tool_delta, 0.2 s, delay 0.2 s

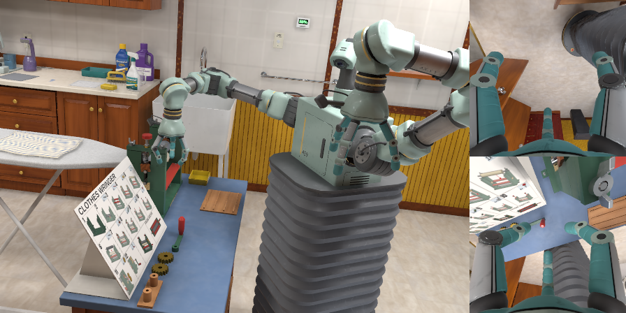R -174 567 1453, 0 100 0, 85 0 53, 63, tips 0 -39 147, 34 19 146, -34 20 146. L 282 312 883, 0 100 0, -37 0 93, 142, tips 0 82 147, 71 -41 147, -71 -41 147. Base. Camera 840, 3 35 94, 100 -9 0

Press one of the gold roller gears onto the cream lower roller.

R437465552501500420500t500500500i500500500m500500500 B500500500
